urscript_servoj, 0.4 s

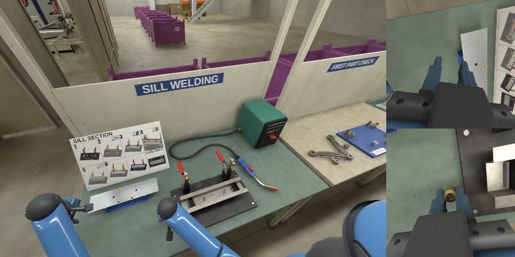R joints -43 2 103 -8 -92 33, 408 47 88, 26 5 -96, 15 -99 -1, 21. L joints 30 4 121 0 -110 48, 432 418 199, 24 13 -96, 95 -22 21, 32. Torso joints 803. Base. Camera 113 -15 887, 74 -14 -66, -18 -98 0
servoj([-0.7495, 0.0431, 1.7907, -0.1425, -1.6066, 0.5802]) # right
rq_move(198) # right
servoj([0.5260, 0.0751, 2.1185, 0.0075, -1.9131, 0.8423]) # left
rq_move(168) # left
set_torso([0.803])
set_base([0.000, 0.000, 0.0000])

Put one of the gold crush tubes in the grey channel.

servoj([-0.5645, -0.0063, 2.0323, -0.1056, -1.7790, 0.3832]) # right
rq_move(227) # right
set_base([0.000, 0.000, 0.0001])
